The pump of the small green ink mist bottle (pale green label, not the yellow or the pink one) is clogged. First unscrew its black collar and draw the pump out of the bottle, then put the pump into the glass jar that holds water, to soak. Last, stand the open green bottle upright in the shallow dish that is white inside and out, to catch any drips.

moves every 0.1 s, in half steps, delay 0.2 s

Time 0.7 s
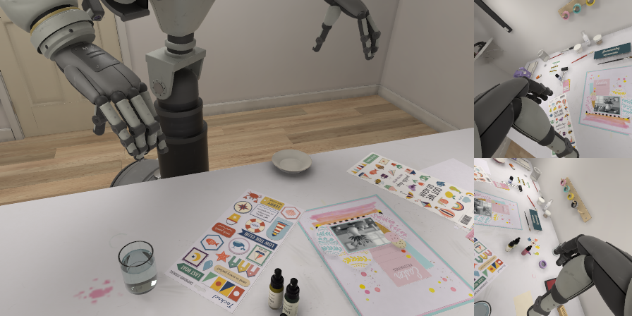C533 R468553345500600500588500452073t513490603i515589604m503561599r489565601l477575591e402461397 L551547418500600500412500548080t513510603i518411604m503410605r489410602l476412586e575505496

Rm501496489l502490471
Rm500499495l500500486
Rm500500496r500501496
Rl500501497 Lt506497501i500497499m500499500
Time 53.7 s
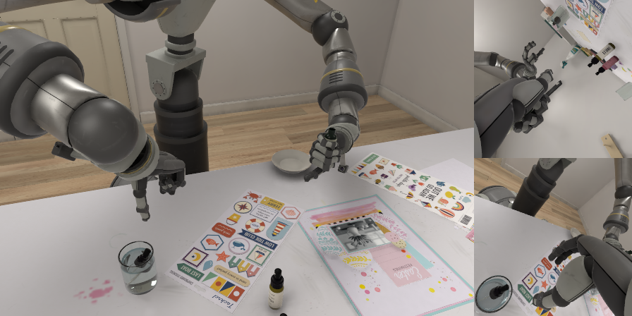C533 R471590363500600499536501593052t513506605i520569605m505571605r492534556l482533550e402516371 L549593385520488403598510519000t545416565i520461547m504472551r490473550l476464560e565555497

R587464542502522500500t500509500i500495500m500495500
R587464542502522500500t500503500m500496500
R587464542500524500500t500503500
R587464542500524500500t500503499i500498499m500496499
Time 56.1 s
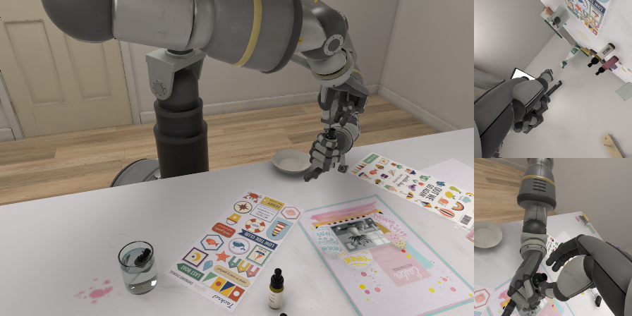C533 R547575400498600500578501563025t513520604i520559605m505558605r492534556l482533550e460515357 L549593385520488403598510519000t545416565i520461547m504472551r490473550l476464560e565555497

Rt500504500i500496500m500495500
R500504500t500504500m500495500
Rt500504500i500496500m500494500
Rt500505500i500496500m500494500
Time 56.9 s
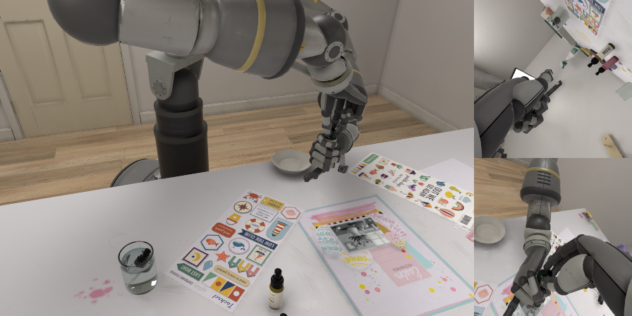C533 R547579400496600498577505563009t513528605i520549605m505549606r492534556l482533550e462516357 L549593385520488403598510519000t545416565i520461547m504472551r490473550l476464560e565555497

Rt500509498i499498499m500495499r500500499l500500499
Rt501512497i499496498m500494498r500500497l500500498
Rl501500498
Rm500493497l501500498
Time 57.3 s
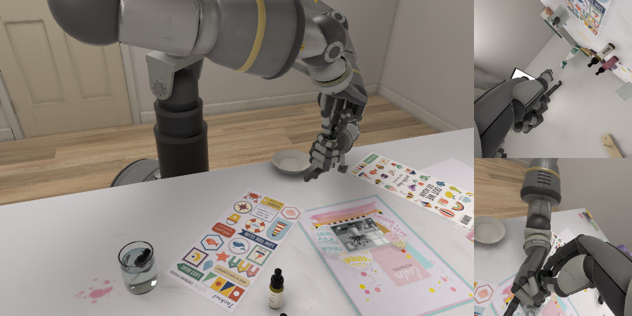C533 R547579400496600498577505563007t513528604i520548605m505548606r492534555l482533550e462516357 L549593385520488403598510519000t545416565i520461547m504472551r490473550l476464560e565555497

Rt500510497r500500498l501500498
Rr500500498
Rr500500498l500500498 Li500500499m501497498r500498498
Rm499493496r500500498l500500498 Lt502501500i499501508m500495509r500496510l500497504
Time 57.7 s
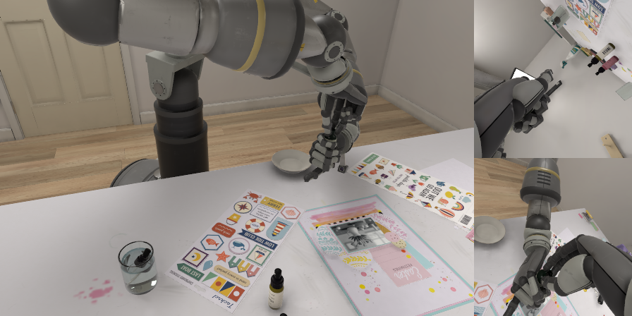C533 R547579400496600498577505563007t513529604i520548605m506548606r492534552l483533547e462516357 L549593385520488403598510519000t545416565i520461547m504472551r490473550l476464560e565555497

Rt500511496r500500498 Lt504502501i499493528m500483530r500483529l499490510
Rr500500498l500500498 Lt508504502i500473540m500462538r499468535l497483513
Ri499495498r500501498l500501498 Li501468532m500463529r499465526l497483512
Rt500511497m500493497 Lt505502501m500473512r499479510l499491506
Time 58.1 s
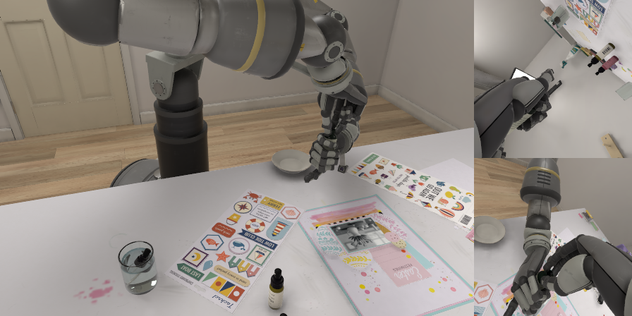C533 R547579400496600498577505563006t513529604i520548605m505547605r492534550l482533545e462516357 L549593385520488403598510519000t548417566i518461565m505464571r490465570l475458567e565555497

R500500500r500501499 Li500490502m500488504r499490503l499494503
Rr500501499l500501499 Lr499496501l500497501
Rt501512496m499492496 L498500502m500498501
L480500509
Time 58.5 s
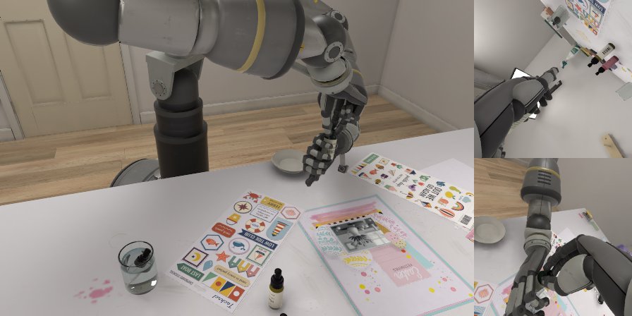C533 R547579400496600497577505563006t512530604i520548605m505548605r492535548l482534543e462516357 L549593385520488403598510519000t554420567i519432588m504430593r489437588l473444576e565555497

Ri499495498 L463500519
Rt501512496i499494498 L447498530
L445498542
Rt501513496 L460498565502500498500
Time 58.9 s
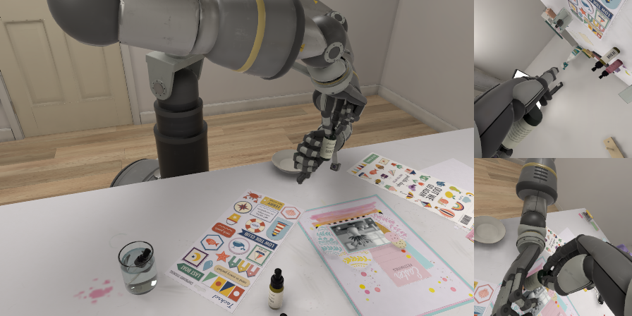C533 R547579400496600498577505563005t512530604i520548605m504547605r492536547l482535542e462516357 L544593388520488403598510519000t554420567i519432588m504429593r489435588l473443577e565556499

L481498586504498499500
L497498599504496499500
R499500504 L502496602505498497500e511492601
R497506520 L502496602505498497500e507486600
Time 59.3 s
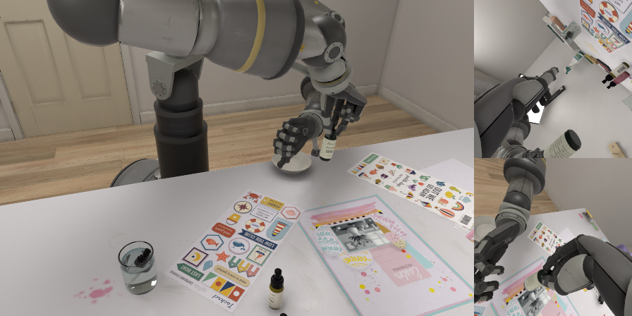C533 R547579399496600498577505563005t512530604i520548605m504547605r492536547l482535542e462516357 L537593400521490403598509520000t554419567i519432588m504429593r489435588l473443577e568558513

R494514542 L504496602504498499500
R490526565500500498500e522504503 L504498602504498499500
R487532585e532508505 L505496600505498497500
R485534599503500496500e539518508 L504496602505498497500
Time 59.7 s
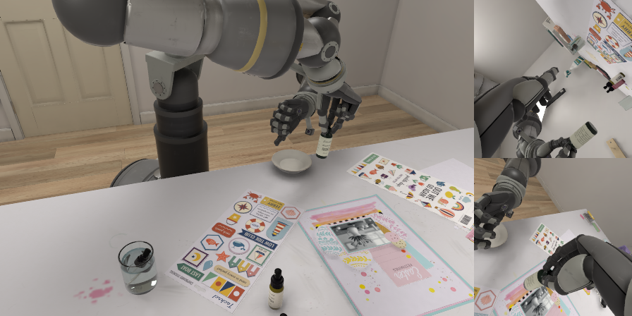C533 R546581404496600498577505563005t512530604i520548605m504547605r492536547l482535542e463516357 L537592422523493403597507522000t554419567i519432588m504429593r489435588l473443577e569555534

R484534603 L504496602505496497500
R482538602502500498500 L505496600
R483540599501500496500 L505496600504498499500
R486548589 L505498600504498499500
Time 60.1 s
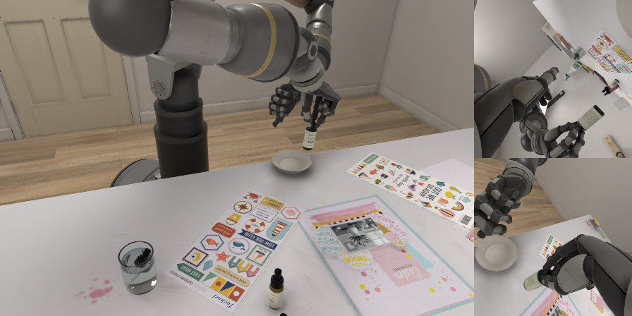C533 R543589426498600499577502563005t512530604i520548605m504547605r492536547l482535542e471520359 L538592447525497403597503525000t554419567i519432588m504429593r489435588l473443577e568547554

R488556577 L503496596505498497500
R491564559502500498500 L502498577504498499500
R493568543 L503498557502498498500
R496560528 L502498537
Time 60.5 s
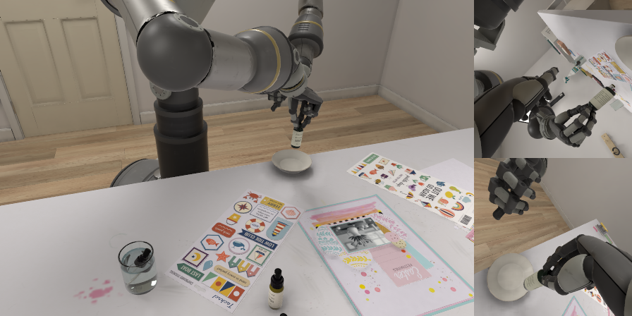C533 R539600445499600499577501563005t512530604i520548605m504547605r492536547l482535542e481533364 L539591468527499404596501527000t554419567i519432588m504429593r489435588l473443577e563538571

R497546518 L501500520
R498526510 L501500508
hold
hold
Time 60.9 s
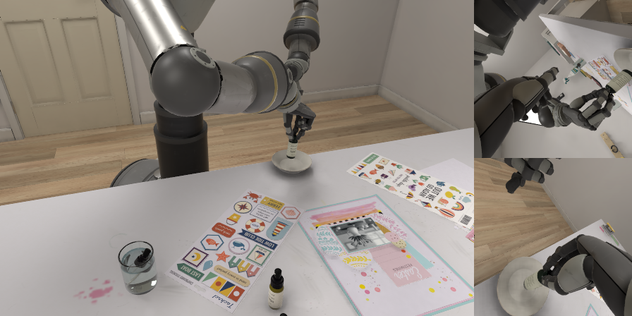C533 R539610450500600500577500563005t512530604i520548605m504547605r492536547l482535542e483545369 L539591475528500404596500528000t554419567i519432588m504429593r489435588l473443577e559533578

hold
hold
R500502498
R500512498e504500503
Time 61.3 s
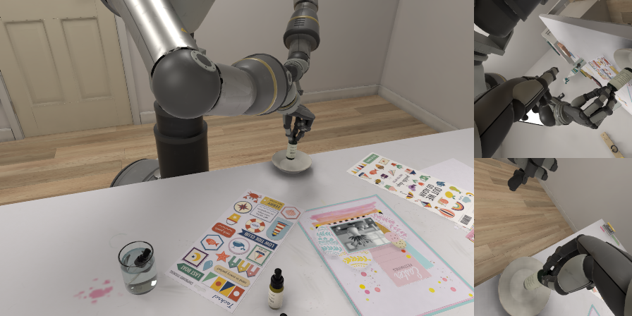C533 R539612451500600500577500563005t512530604i520548605m504547605r492536547l482535542e483546370 L539591475528500404596500528000t554419567i519432588m504429593r489435588l473443577e559533578

R502524498
R502526500
R500522500
R500514500
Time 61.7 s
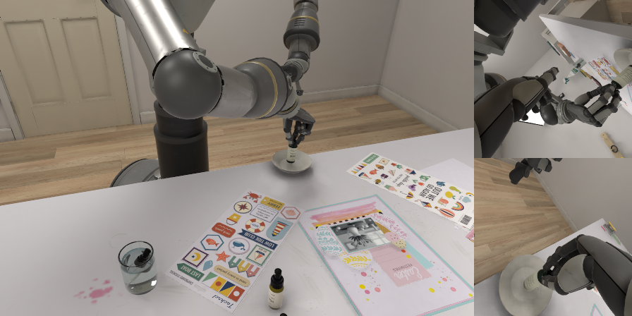C533 R539615450500600500577500563005t512530604i520548605m504547605r492536547l482535542e484546370 L539591475528500404596500528000t554419567i519432588m504429593r489435588l473443577e559533578

R500512500
Rt502513495
hold
hold
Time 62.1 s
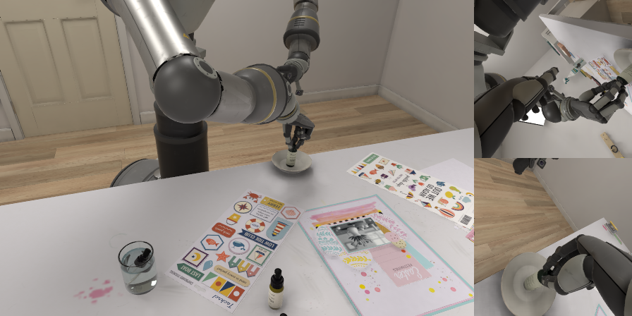C533 R539618451500600500577500563005t513530604i520548605m504547604r492536547l482535542e483548371 L539591475528500404596500528000t554419567i519432588m504429593r489435588l473443577e559533578

R500500500
hold
hold
hold
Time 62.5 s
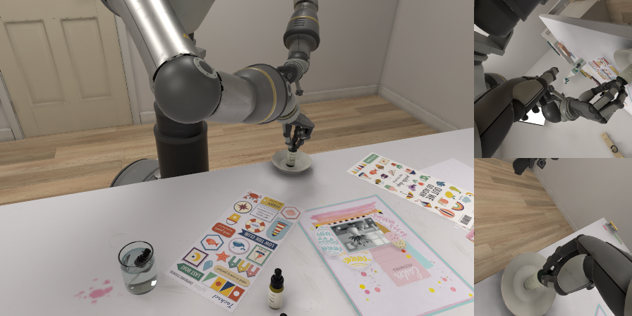C533 R539618451500600500577500563004t513531604i520548605m504547604r492536547l482535542e483548371 L539591475528500404596500528000t554419567i519432588m504429593r489435588l473443577e559533578

Rt500508497i499496498m500496498
Rt500501500i500499500m500499500
Rt500499500i500501500m500501500
hold
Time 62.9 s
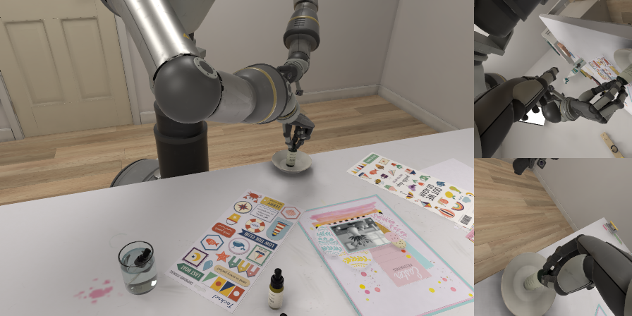C533 R539618451500600500577500563005t513530604i521548605m504547604r492536547l482535542e484548371 L539591475528500404596500528000t554419567i519432588m504429593r489435588l473443577e559533578

Rt500500499i500501500m500501500
Rt500499500i500501500m500501500
Rt500496500i500505500m500504500
Rt500491500i500508500m500510500r500499503l500499501
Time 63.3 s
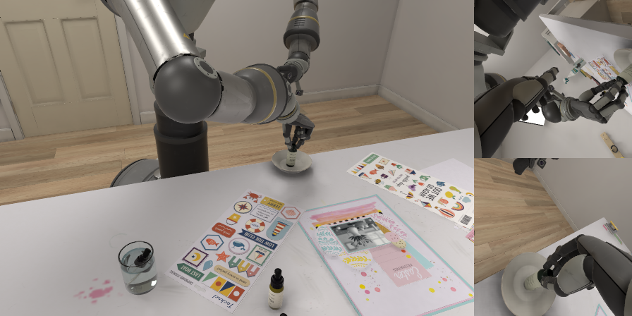C533 R539618450500600500577500563008t513528604i521549605m504548605r492536547l482535542e484548371 L539591475528500404596500528000t554419567i519432588m504429593r489435588l473443577e559533578

Ri499509500m501510500l500498504
Rr500498504l500499503
Rr500499505l501499505
hold
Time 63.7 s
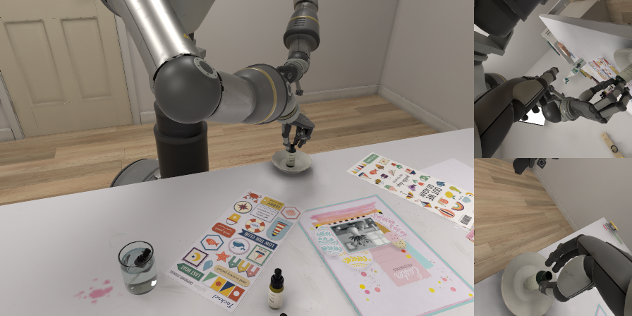C533 R539618450500600500577500563025t513521604i520558605m505558605r492535550l482533545e484548371 L539591475528500404596500528000t554419567i519432588m504429593r489435588l473443577e559533578

R500492500l500500503
R500474500r500500502
R497450495l500500501
R488424488
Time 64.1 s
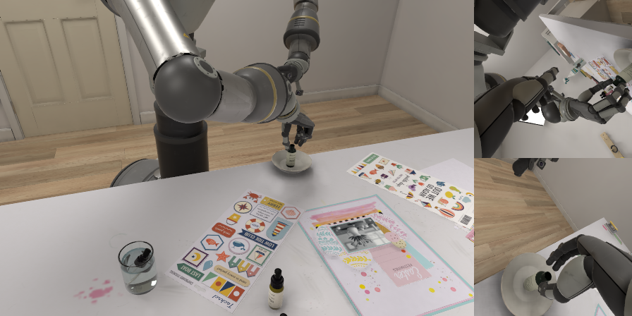C533 R539616451500600500577500563028t513519604i520560605m505559605r492534554l482533549e484548371 L539591475528500404596500528000t554419567i519432588m504429593r489435588l473443577e559533578

R475412480
R464416470e465440466
R460430468e457444467
R467450475e463458478
